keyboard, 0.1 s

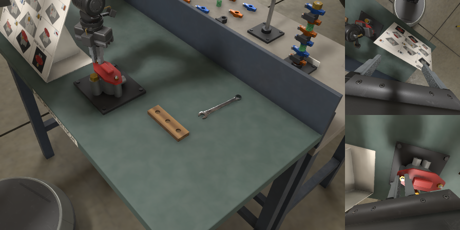R -230 710 940, 0 100 0, 92 0 -39, 12. L -437 356 1086, 0 100 0, -86 0 50, 110. Base. Camera 803, 2 72 70, 100 -2 0

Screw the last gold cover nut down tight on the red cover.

R> e12 x12
